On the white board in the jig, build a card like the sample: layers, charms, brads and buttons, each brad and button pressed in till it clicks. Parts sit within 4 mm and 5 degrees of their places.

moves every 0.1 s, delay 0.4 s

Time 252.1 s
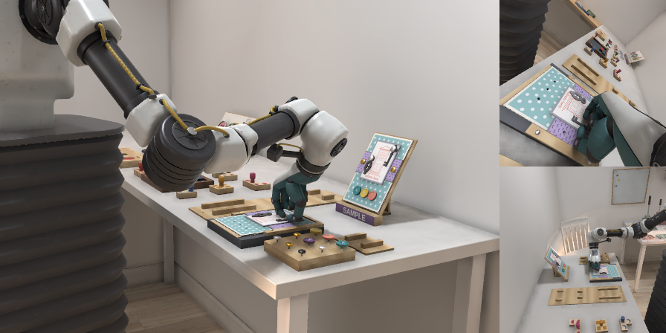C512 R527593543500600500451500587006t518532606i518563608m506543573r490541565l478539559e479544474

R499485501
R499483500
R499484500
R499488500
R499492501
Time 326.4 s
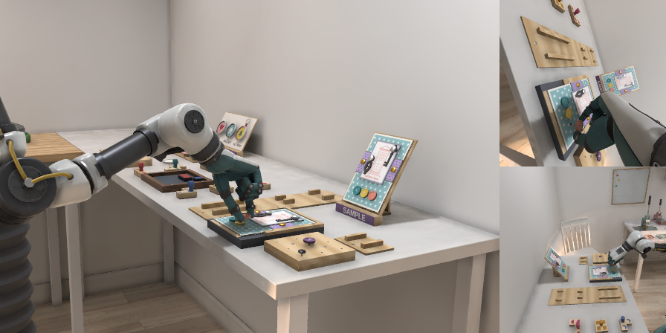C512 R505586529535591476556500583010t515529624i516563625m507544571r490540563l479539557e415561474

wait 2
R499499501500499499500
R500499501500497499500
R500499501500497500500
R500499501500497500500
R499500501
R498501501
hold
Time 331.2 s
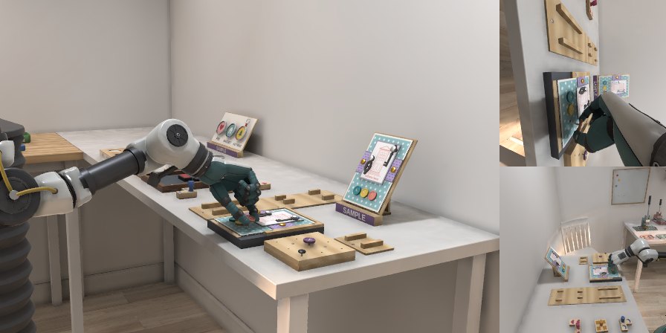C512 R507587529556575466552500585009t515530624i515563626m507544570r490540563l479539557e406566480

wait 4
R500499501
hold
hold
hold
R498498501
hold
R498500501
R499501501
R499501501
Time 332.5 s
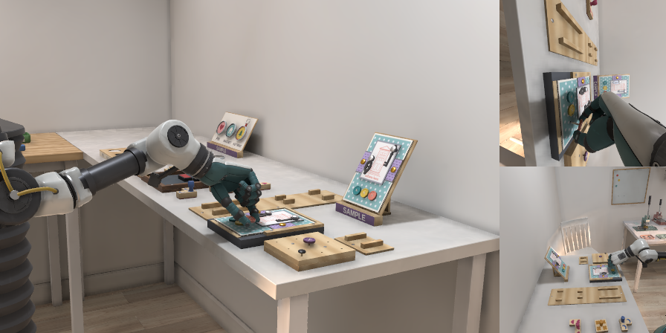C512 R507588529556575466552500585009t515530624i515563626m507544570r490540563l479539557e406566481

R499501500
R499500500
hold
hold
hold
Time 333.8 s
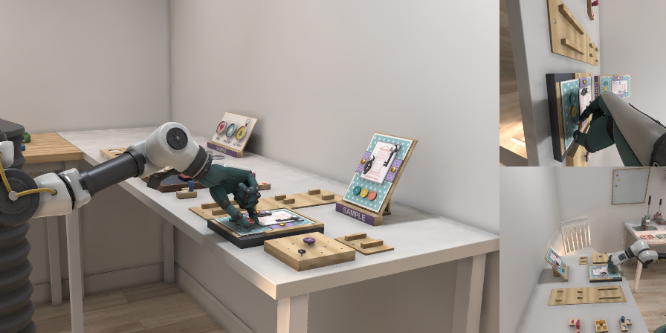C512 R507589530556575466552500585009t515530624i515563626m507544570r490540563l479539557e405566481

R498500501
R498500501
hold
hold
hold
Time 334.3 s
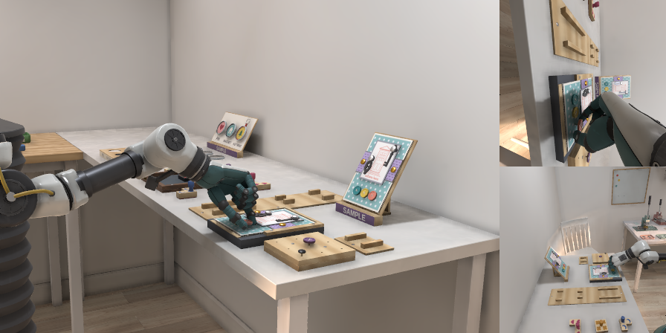C512 R506590530556575466552500585009t515530624i515563626m507544570r490540563l479539557e404567482

R499499501500501500500
R499499501500503500500
R499499501500504500500
R500499501500505500500
R500499501500505500500
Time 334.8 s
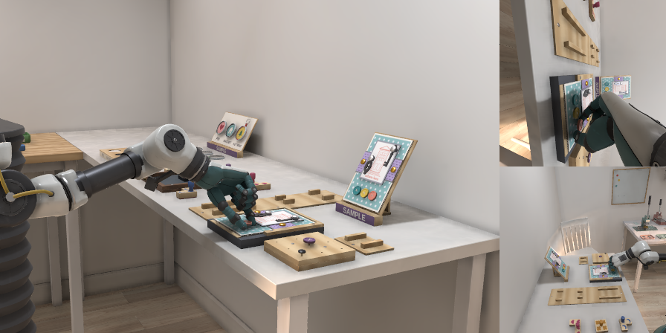C512 R505590530556575465552500585009t515530624i515563626m507544570r490540563l479539557e403567482

R500499501500504500500
R499499501500503500500
R499499500500503500500
hold
hold
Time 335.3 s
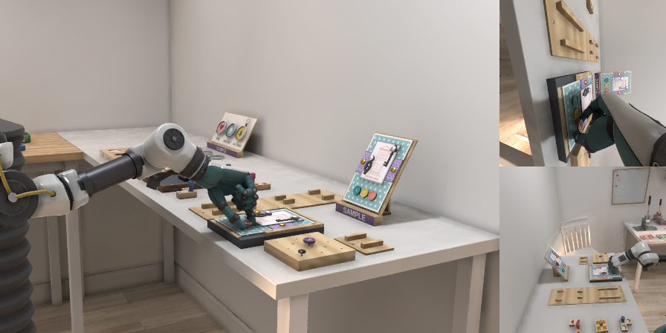C512 R505590530553575461559500581009t515529624i515563626m507544570r490540563l479539557e403568486

hold
Rt500501500i500499500
Rt500499500i500501500
Rt500497500i500503500
Rt500495500i500505500
Rt500496500
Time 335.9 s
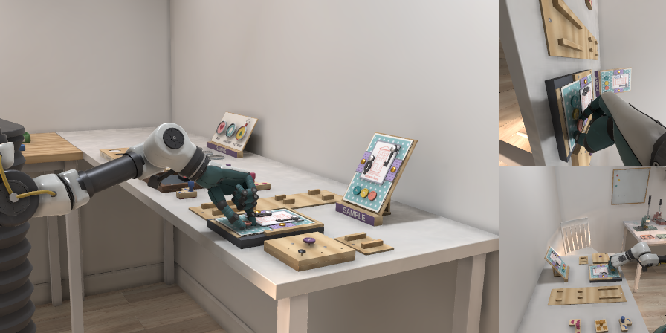C512 R505590530552575460561500579009t515529624i515563626m507544570r490540563l479539557e403568487

R500499501t500498500i500504500
Ri500503500
R500498501i500503500
R499492500501500501500
R500485500502500503500
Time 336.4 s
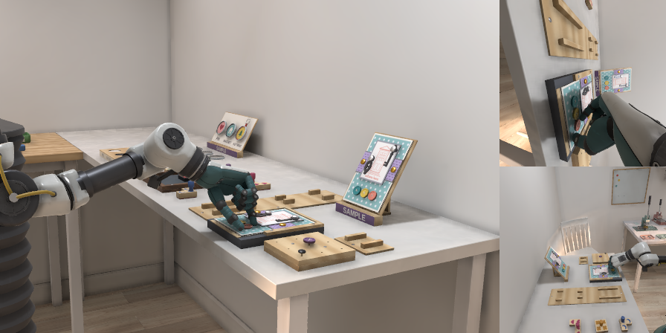C512 R505590530552575460561500579016t514525624i515567625m507544570r490540563l479539557e403568487

R501484500505500506500m500500501r500500501l500500501
R501487500507500509500m500500502r500500502l500500502
R500490500508500509500i500499500
R500490500507500508500m499500502r500500502
R499492499506500507500m499500502l500500501
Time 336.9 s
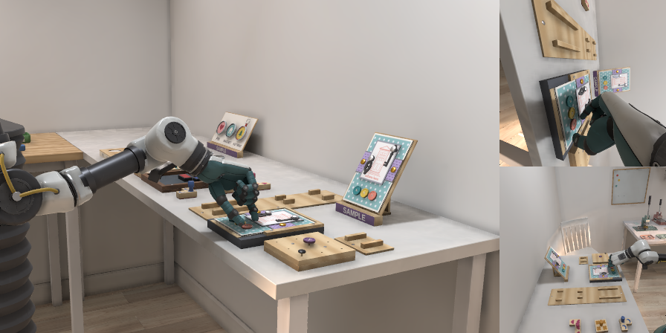C512 R506586530548579463561500579017t514525624i515570625m507544570r490540563l479539557e406567485

R499493500505500506500
R500495500503500505500m500500502
R500496500502500503500
hold
hold
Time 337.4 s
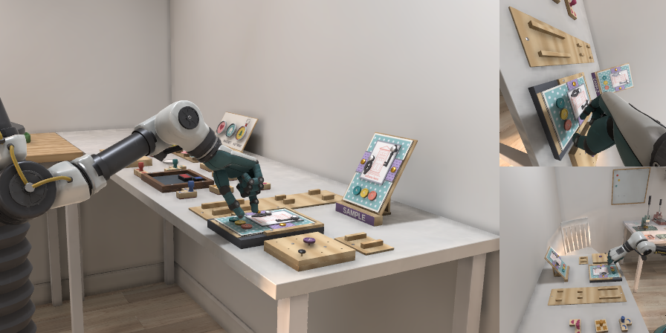C512 R505583530536589472561500579017t514525624i515569625m506543573r491540566l479539559e414563479

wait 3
Rt505502500i499504501m500500501
Rt529515497i500521500m499501515r499499505l500500501
Rt548535485i500549491m498531546r498509535l500499513
Rt546552469i509563476m497583543r493551554l492521540
Rt520560457i507549474m499601514r493595532l483564537
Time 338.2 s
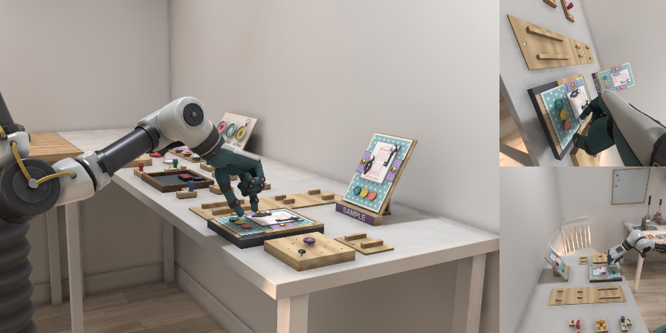C512 R506583530534590474561500579017t515525624i515569625m506543574r490540566l479539559e415562478

Rt495548463i509526480m500576486r495589501l481577514
Rt487528478i506509491l485560489
Rt492508495i503500501m501506494r500515489l495524487
Rt497493506i495478519m500478513r500495504
Rt493478513i491445529m500428513r502455516l503479511
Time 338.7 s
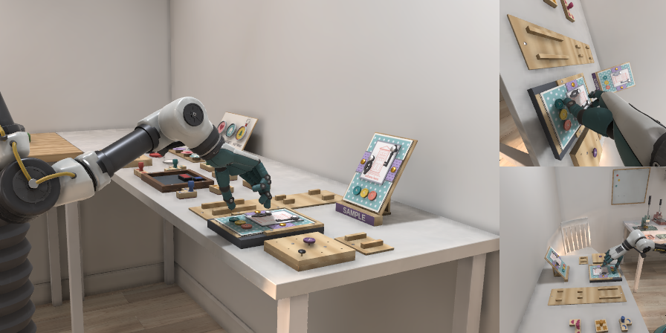C512 R506583530534590474561500579035t571585588i522637604m503632619r483609620l467578605e415562478

Rt483465511i492420523m501407484r505413496l511443509
Rt470456501i497432508m502424457r506415459l518425479
Rt472463494i499464498m503466458r505450451l515445460
Rl510478465
Rt492491496i500494498m500498493
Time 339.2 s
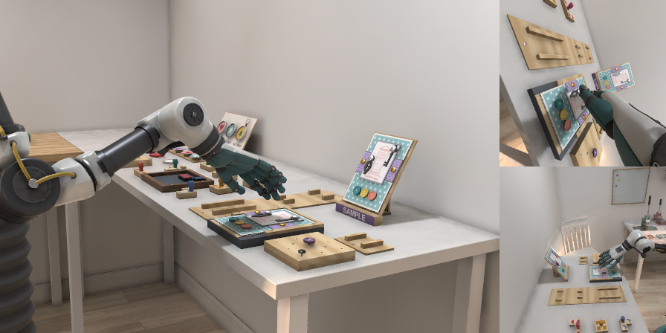C512 R506583530534590474561500579000t554588586i518604624m504598625r484609618l460606598e415562478

Ri501496499m500500494r500500494l501500494
R501498501502500500500t498499499i501497499
R504498501505502501500t499499499r500501496
R507499500508504501500t499499499
R511499500511506501500t499499499
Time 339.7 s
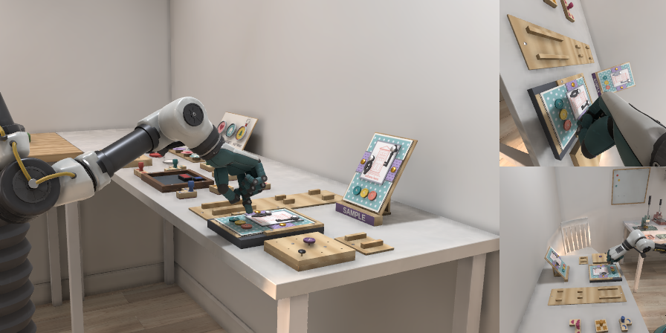C512 R506583530534590474561500579000t524546582i517550625m506543578r490539571l478538563e415562478

R512500500513507501500
R513499500514507501500i500499500
R513499500514507501500
R514499500514507502500
R513500500515507502500
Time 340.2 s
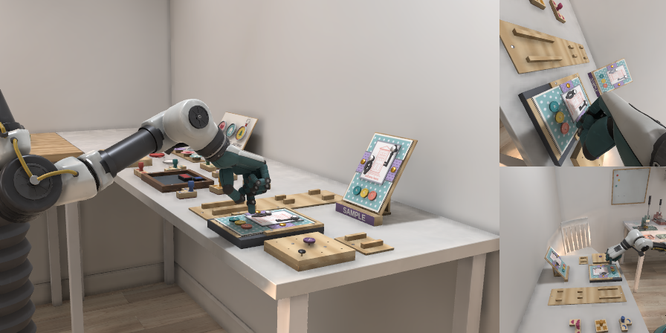C512 R509583530531594484566491574000t522544581i518548625m506544574r490540566l478538560e418559473

R513500500514507501500
R513500500514507501500
R513500500514507501500
R512500500513507501500
R509502501511506501500
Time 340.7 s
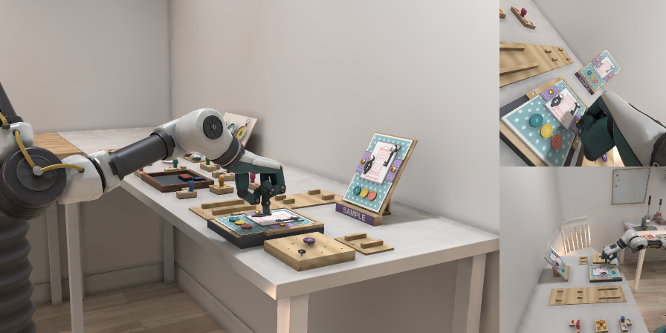C512 R517584531526596505576476561000t521544581i518547624m506544574r490540566l478538560e422556468

R506505501507504500500
R502509501
R500511501
R499510500500500500500
R499507500
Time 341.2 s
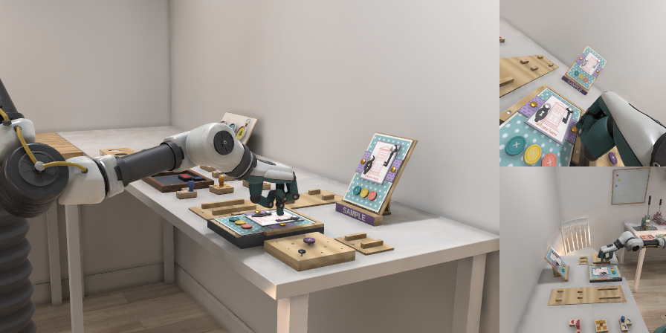C512 R523585532525594523583467545000t521544581i518547624m506544574r490540566l478538560e423555468

R499509500i499501500
R499512500
R499515499
R498516499i499502501
R498516499
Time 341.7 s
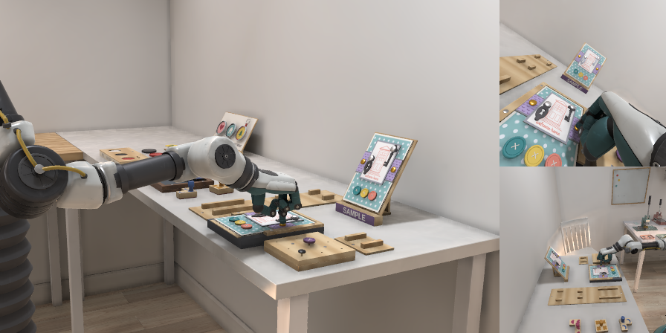C512 R524589532526593525583465544000t521544581i518547624m506544574r490540566l478538560e422556470

Ri499503501
hold
hold
hold
hold
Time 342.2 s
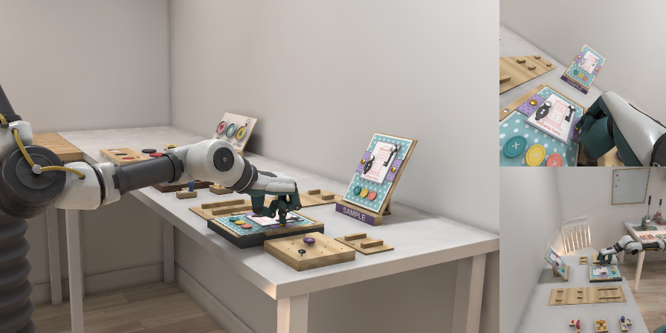C512 R524589532528593525582463544000t521544581i517548624m506544574r490540566l478538560e422557470

R498518499
R498519499
R498521499
R498522499
hold
R498522498
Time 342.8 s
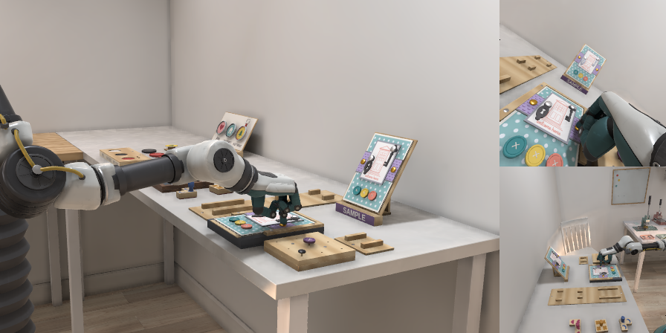C512 R524590533528593526582463544000t521544581i517548625m506544574r490540566l478538560e422557470

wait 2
R498513498
R498504498
R498492499
R500481502
R507479513
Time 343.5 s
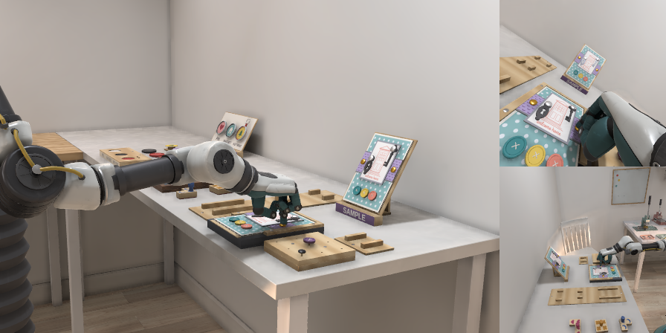C512 R524590533528592526582463544000t521544581i517548625m506544574r490540566l478538560e422557470

R514484524i500499500
R515495528
R513501523
R507507513
R502509505
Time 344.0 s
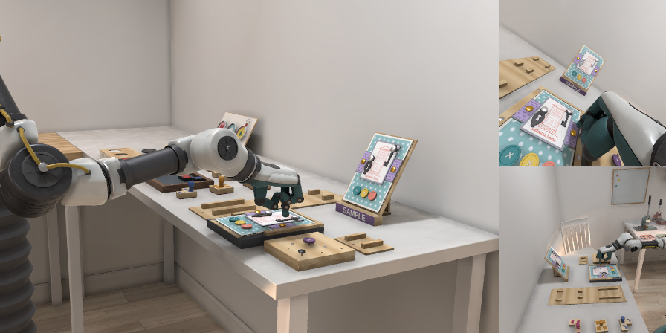C512 R526584535526594524583466544000t521544581i517549625m506544574r490540566l478538560e425556475

R499510500
R498508500
R498508500i500499500
R498510500
R498513499
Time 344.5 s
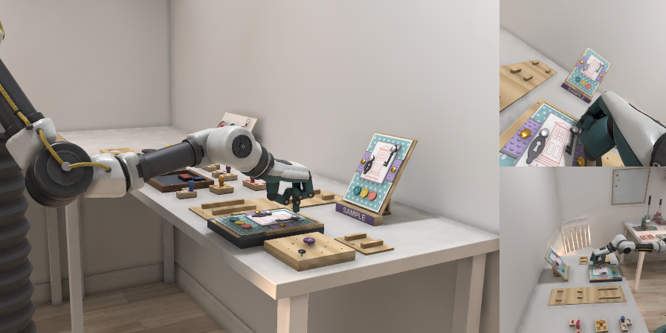C512 R531587543525594524583466544000t521544581i517548625m506544574r490540566l478538560e427557485

R498517499
R498520499
R498522499
Ri500501500
R497522499
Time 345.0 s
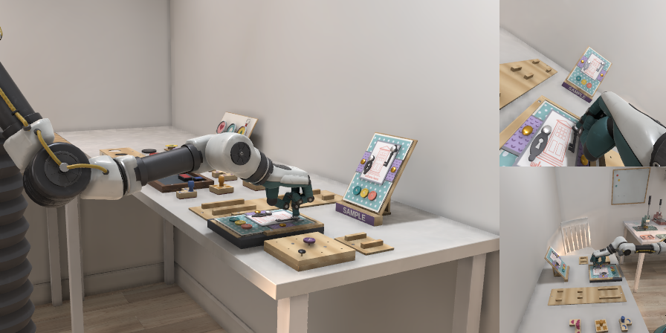C512 R531588543527593525582464544000t521544580i517548624m506544574r490540566l478538560e427557485

Ri500502501
hold
hold
hold
R497513499i499503501
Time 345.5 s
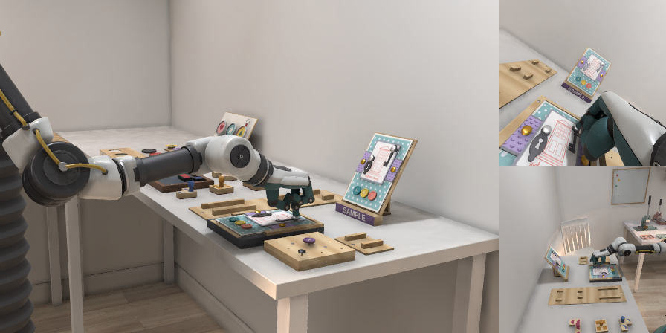C512 R531589543528592526582463544000t521544580i518546624m506544574r490540566l478538560e427557486

R497504500
R496492501
R493482503
R481481510
R468488516i500499500
R465497517
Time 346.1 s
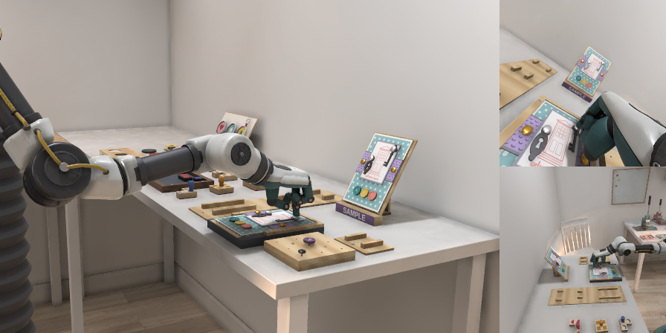C512 R531588543526594524583466544000t521544581i517549625m506544574r490540566l478538560e427557485

R472501515i500499500
R484507509
R494511503i500499500
R499511500
R499509500
